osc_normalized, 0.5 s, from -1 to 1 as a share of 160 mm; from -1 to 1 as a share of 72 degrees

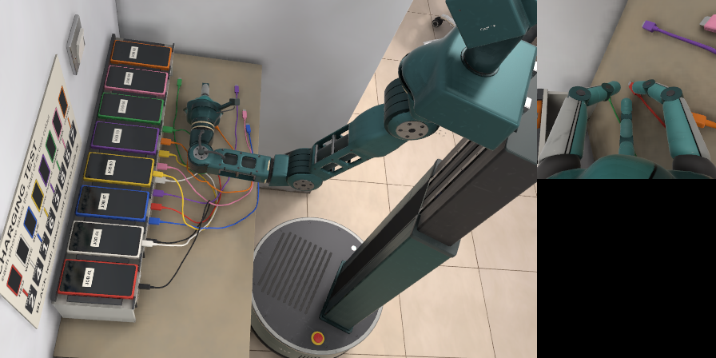R 567 -85 34, 36 -76 -54, -23 49 -84, 22, tips 0 -19 153, 17 10 152, -17 10 152. Base. Camera 205 733 1228, 7 -49 -87, -89 -41 17

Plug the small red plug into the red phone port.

[0.027, -0.060, -0.072, 0.000, 0.001, -0.007, 0.70, 0.000, 0.000, 0.000, 0.000, 0.000, 0.000, 0.000, 0.000, 0.000, 0.000, 0.000, 0.000]
